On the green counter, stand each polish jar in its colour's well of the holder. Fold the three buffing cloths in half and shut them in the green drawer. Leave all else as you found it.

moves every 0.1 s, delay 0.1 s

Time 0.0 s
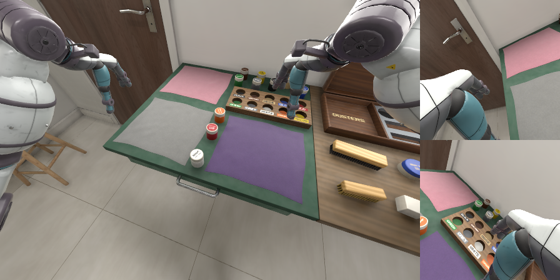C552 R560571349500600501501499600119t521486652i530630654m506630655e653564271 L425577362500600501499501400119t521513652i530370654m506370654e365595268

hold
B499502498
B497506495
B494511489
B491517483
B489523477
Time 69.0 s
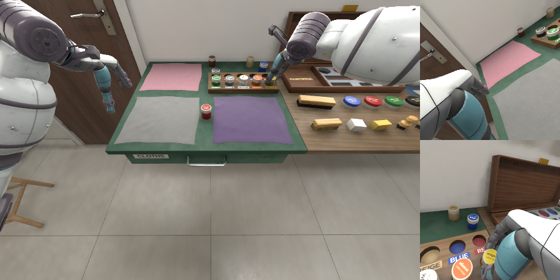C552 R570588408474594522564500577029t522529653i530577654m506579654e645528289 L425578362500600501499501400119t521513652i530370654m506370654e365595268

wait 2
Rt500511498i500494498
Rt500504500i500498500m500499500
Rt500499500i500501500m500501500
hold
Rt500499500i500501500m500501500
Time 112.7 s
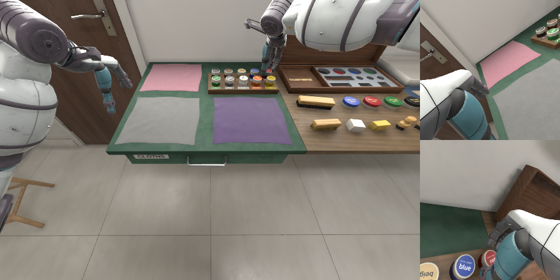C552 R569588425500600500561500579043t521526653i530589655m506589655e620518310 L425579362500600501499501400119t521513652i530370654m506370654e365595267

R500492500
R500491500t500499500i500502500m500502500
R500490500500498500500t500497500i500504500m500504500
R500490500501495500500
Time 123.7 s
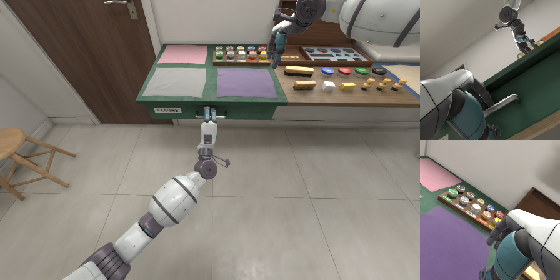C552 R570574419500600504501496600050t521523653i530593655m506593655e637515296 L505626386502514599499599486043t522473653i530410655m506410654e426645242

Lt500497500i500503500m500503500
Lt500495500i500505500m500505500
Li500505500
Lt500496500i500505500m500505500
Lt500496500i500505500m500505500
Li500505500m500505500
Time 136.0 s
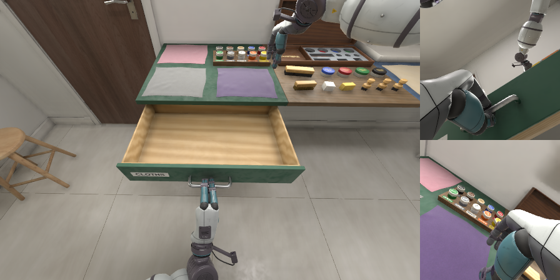C552 R570575419500600504501496600050t521523653i530593655m506593655e638515296 L504626301502514599500599486000t520449652i526435655m506440653e403639184

hold
L500500500500500500500
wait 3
L500500500500500500500
hold
hold
Lt504475489i502520491
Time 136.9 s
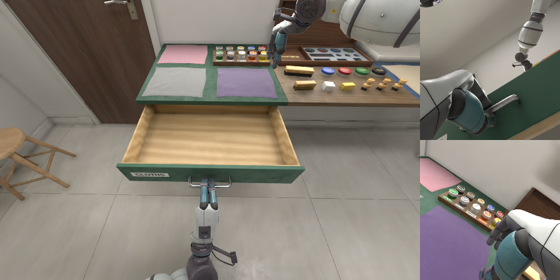C552 R570575419500600504501496600050t521523653i530593655m506593655e637515296 L504626302503514599501599486000t520449652i526435655m506440653e403639185

Lt503481492i503516494m500504498
Lt500495497i500504498m500501499
Lt498502500i492496501m500499501
Lt499502500m500498500
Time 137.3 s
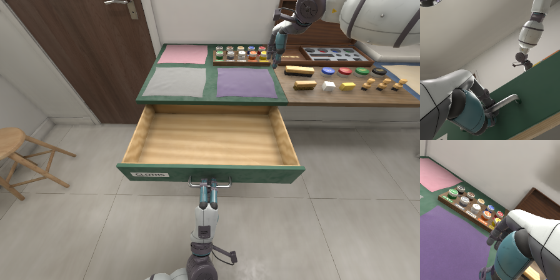C552 R570575419500600504501496600050t521523653i530593655m506593655e638515296 L504626302503514599501599486000t521449652i533436655m506440652e403639185

Lt500502500i497497500m500498500
Lt499502500m500498500
Lt499504500i499497499m500497500
Lt500508501i500492500m500490501
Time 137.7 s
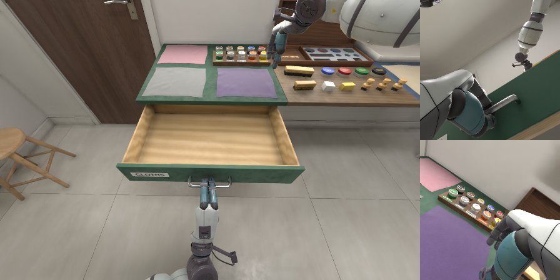C552 R570574419500600504501496600050t521523653i530593655m506593655e637515296 L504626302503514599500599486000t521452652i527433655m506438653e403639184

Lt500511501i501490500m500486501
Lt501512501i502488500m500484501
Lt501512501i502489500m500486501
Lt501512500i502489500m500487501
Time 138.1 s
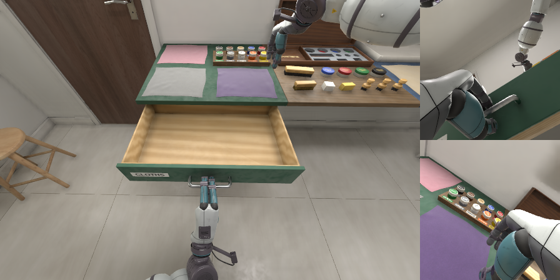C552 R570575419500600504501496600050t521523653i530593655m506593655e637515296 L504626302503514599500599486018t520462653i528423655m506425654e403639184

Lt501512500i501489500m500488501
Lt500510500i501491500m500490500
Lt500506500
Lt500501500
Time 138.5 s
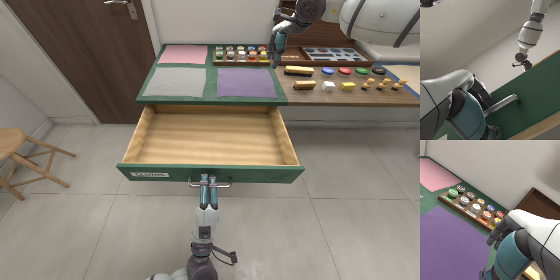C552 R570575419500600504501496600050t521523653i530593655m506593655e637515296 L504626302503514599500599486047t521476653i529409655m506409655e403639184

hold
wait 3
B496500500
B483500500
B466500500
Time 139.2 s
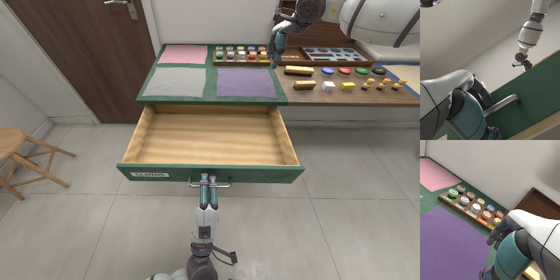C552 R570575419500600504501496600050t521523653i530593655m506593655e637515295 L504626301503514599500599486050t521477653i530407655m506407654e403639184

B452500501
B447500501
B451500500
B463500500
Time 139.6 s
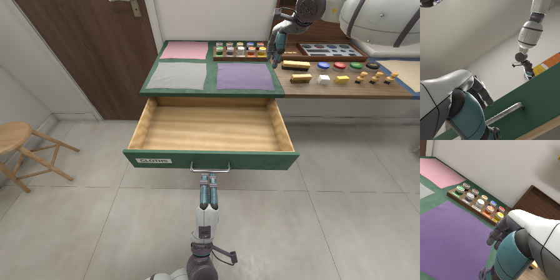C552 R570574419500600504501496600050t521523653i530593655m506593655e637515296 L504626302503514599500599486050t521477653i530407655m506407654e403639185

B481500500
hold
hold
hold
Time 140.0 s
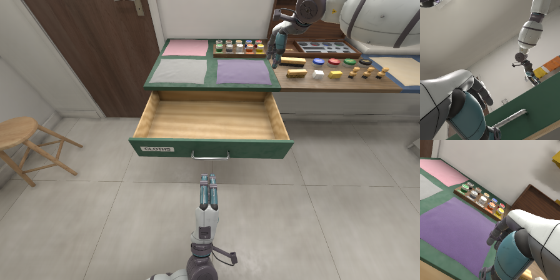C552 R570574419500600505501495600051t521523653i530593655m506593655e638516297 L504626302503514599500599486050t521477653i530407655m506407654e403639185

hold
hold
hold
hold
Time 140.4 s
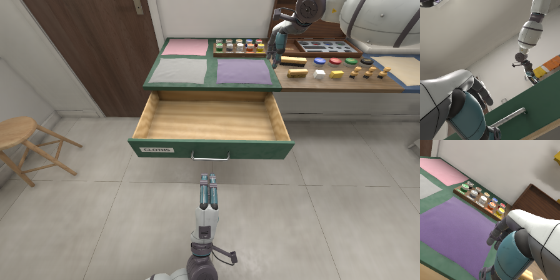C552 R570574419500600504501496600051t521523653i530593655m506593655e637515296 L504626302503514599500599486050t521477653i530407655m506407654e403639185

hold
hold
hold
R498500501 L498497501
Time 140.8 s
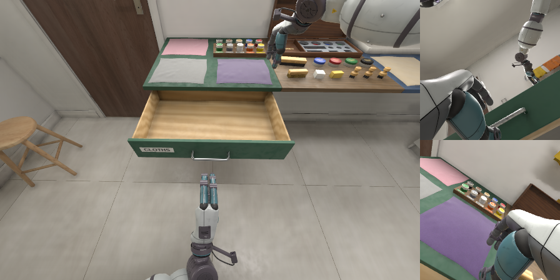C552 R570575419500600504501496600051t521523653i530593655m506593655e637515296 L504626302503514599500599486050t521477653i530407655m506407654e403639184

R496501502 L495493503
R493501502 L492489505
R492501503 L490486506
R491501503 L488483507
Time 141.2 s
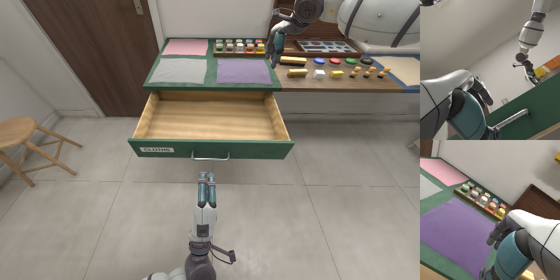C552 R568575419500600504501496600051t521523653i530593655m506593655e636515297 L502624303502514599500599486050t521477653i530407655m506407654e401638185

R489502504 L486481508
R487502505 L484478510
R486503506 L482476511
R485503506 L480472513
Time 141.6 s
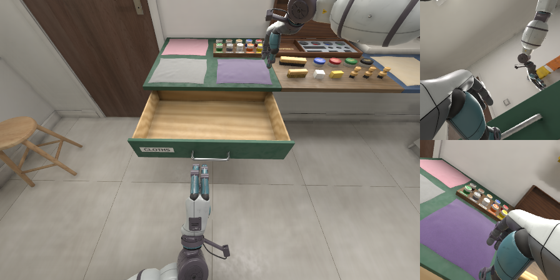C552 R564575421500600504501496600051t521523653i530593655m506593655e634516299 L497616306502514599500599486050t521477653i530407655m506407654e397636186

R482503507 L478469514
R480503507 L476466515
R479503508 L474465517500500500500
R479503508 L474465522497500500500
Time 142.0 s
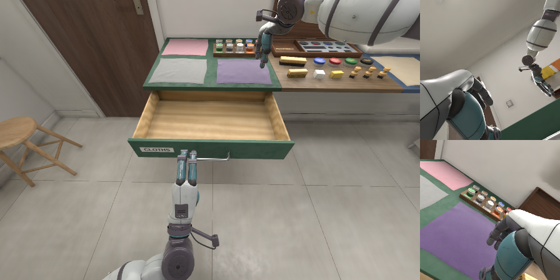C552 R557577423500600504501496600051t521523653i530593655m506593655e629516303 L488604312502514599500599486050t521477653i530407655m506407654e392634188

R478503509 L474467527494500500500
R478504508 L475471533491500500500
R478503509e482498512 L476476537490500500500e493500527
R478503508e481497511 L478482542488500500500e490499540
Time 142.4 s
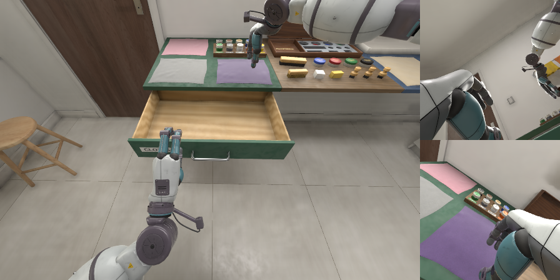C552 R548578427500600504501496600051t521523653i530593655m506593655e622517308 L478592322503522598500598478050t521477653i530407655m506406654e388633192

R478503509 L481488545487500501500e486496550
R478504508 L484493547485500501500e485493557
R478504509 L486497549484500500500e483488562
R478504509 L486498550483500500500e483484564
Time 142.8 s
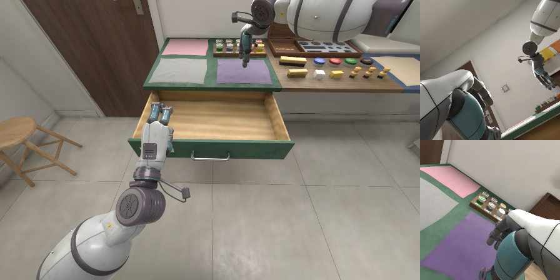C552 R540579430500600504501496600051t521523653i530593655m506593655e615516313 L470587340503538592499592462050t521477653i530407655m506406654e383631211

R478504508 L486499551483500501500e484480564
R478504508 L486499551482500501500e486476563
R478503508 L486499551482500501500e489473562
R478503508 L486499551481500500500e492472559
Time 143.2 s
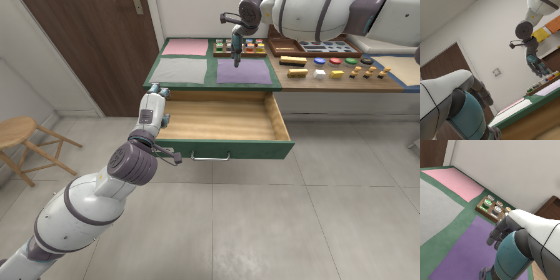C552 R531581433500600504501496600051t521523653i530593655m506593655e607517317 L464587359502558581499581442050t521477653i530407655m506406654e377624235

R478503508 L486500551481500500500e496472557
R478503509 L486499552481500500500e500471555
R478504509 L486500552481500501500e504471553
R478503509 L486500552481500501500e507472551
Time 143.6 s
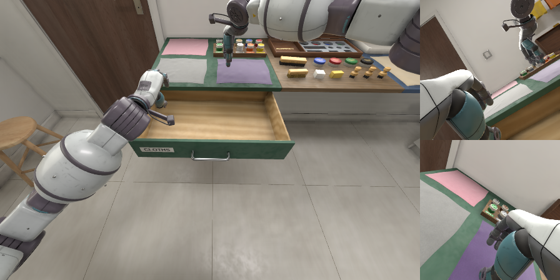C552 R522582437500600504501496600051t521523653i530593655m506593655e598518321 L459587379502577564499564423050t521477653i530407655m506406654e375613258

R478503508 L486500552481500500500e511473549
R478504508 L486500553482500500500e514473547
R478504508 L486500553483500500500
R478504508 L486501552484500500500
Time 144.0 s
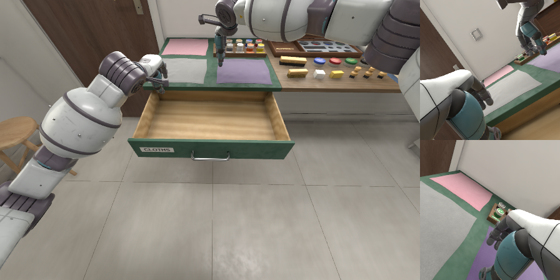C552 R513583440500600504501496600051t521523653i530593655m506593655e589519324 L453587399501590543498543410050t521477653i530407655m506406654e379602277

R478503508 L486501552484500500500
R478502508 L487501552486500500500
R479503508500501499500 L487501551487499501500
R481504508 L488502547489499501500
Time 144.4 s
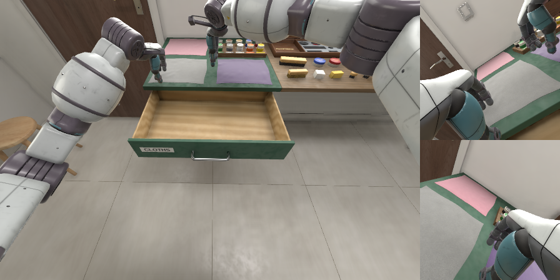C552 R504585443500600504501496600051t521523653i530593655m506593655e580521327 L448588418501598522498522403050t521477653i530407655m506406654e388592295

R481503507 L488501544491500501500
R484503507 L489502539493500500500
R485502506 L490501536494500500500
R486502505 L492502531496499500500
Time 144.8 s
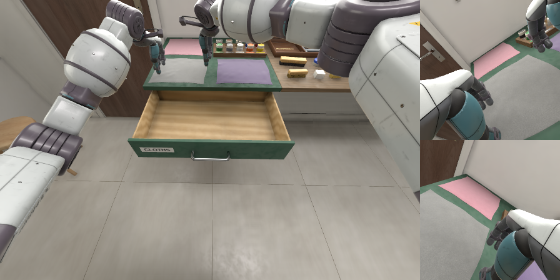C552 R497586446500600503502497600051t521523653i530593655m506593655e570523328 L443588435501600508498508400050t521477653i530407655m506406654e399581308

R488501504 L492502528498499501500
R489501503 L494503523
R492501503 L495502520e509486510
R492501503 L496503516
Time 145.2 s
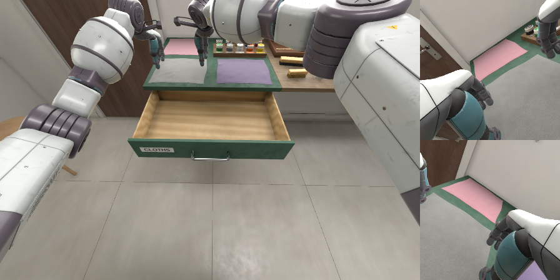C552 R492587448500600503502497600051t521523653i530593655m506593655e564524329 L440588446501600503498503400050t521477653i530407655m506406654e406573315

R495501502 L496502513
R497501501 L498501507
hold
R500500500
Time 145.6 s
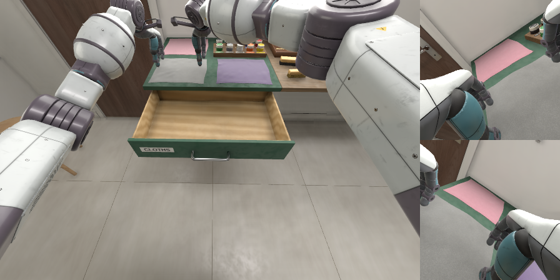C552 R490587449501600504502496600051t521523653i530593655m506593655e561525329 L438588451500600503499503400050t521477653i530407655m506406654e409569317

hold
hold
R500505500 L500505500
R500510500 L500509500
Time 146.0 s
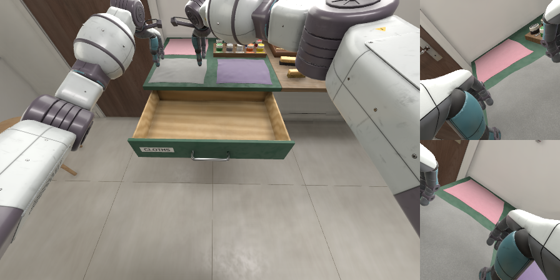C552 R490587449500600504502496600051t521523653i530593655m506593655e561525329 L438588451500600504499504400050t521477653i530407655m506406654e409569317

R500516500 L500513500
R500517500500500501500 L500513501
R500517500 L500513501
R501513500 L500511500
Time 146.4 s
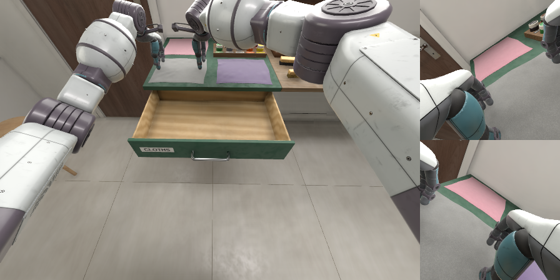C552 R489592449500600504502496600051t521523653i530593655m506593655e560527329 L438592452500600504499504400050t521477653i530407655m506406654e409571317

R500507500
hold
R500500500 L500500500
hold
